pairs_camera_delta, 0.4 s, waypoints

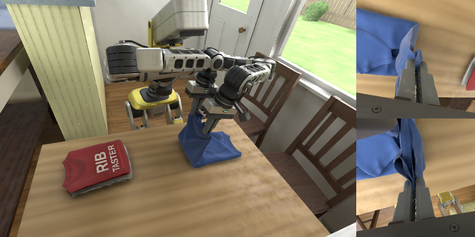R 65 -28 731, -24 80 54, -90 3 -43, 4. L 103 42 653, -34 76 56, -87 -3 -49, 5. Base. Camera 1395, 9 -77 -64

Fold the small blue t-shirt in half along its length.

R: position x=-20 y=+5 z=-8 rotation rx=-0.5 ry=+2.7 rz=+2.5 grip=-4 | L: position x=-27 y=+6 z=-11 rotation rx=-0.7 ry=+2.6 rz=+2.6 grip=-5 | base forward=+0 left=+0 turn_left=+3.4
